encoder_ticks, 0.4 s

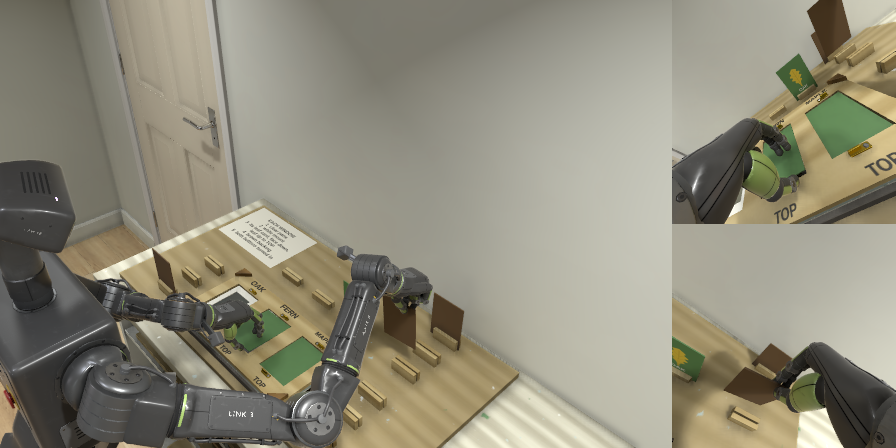R joints 62 32 -37 78 37 -76 25, 670 -259 1053, 13 1 -99, 99 -1 13, 0, tips 15 39 125, 24 51 126, 6 54 125, -10 43 56, -22 42 51. L joints 34 19 -66 123 -8 -99 68, 426 18 919, 25 -2 -97, -97 -2 -25, 36, tips 15 -21 124, 24 -72 125, 6 -72 125, -10 -40 66, -22 -40 58. Torso joints 466. Base. Camera -119 -916 1977, 55 61 -57, 74 -67 -2
2756,2410,1624,2935,2468,1180,2327,0,15,39,125,24,51,126,6,54,125,-10,43,56,-22,42,51,2440,2261,1294,3443,1952,926,2818,36,15,-21,124,24,-72,125,6,-72,125,-10,-40,66,-22,-40,58,466,0,0,2048

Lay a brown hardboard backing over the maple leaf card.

2625,2469,1640,3227,2383,1141,2496,0,18,52,120,22,43,123,6,49,123,-11,43,56,-22,42,50,2461,2247,1314,3463,2006,869,2802,36,15,-21,124,24,-72,125,6,-72,125,-10,-40,66,-21,-39,59,467,0,0,2048
